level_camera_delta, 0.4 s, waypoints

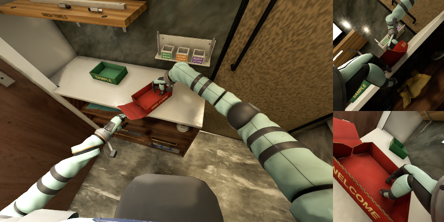R -57 469 426, -16 98 -9, -82 -8 56, 11, tips 13 23 104, 13 57 106, 5 37 63. L -199 485 259, 29 77 57, -34 64 -69, 11, tips 12 -22 104, 13 -56 105, 5 -37 62. Base. Camera 1284, -1 84 54, 100 1 0

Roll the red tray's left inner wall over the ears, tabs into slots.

R501508500500500501507t499492502i500500500m500500500 L519456524500506500501t500501500i500500500m500499500 B500500500
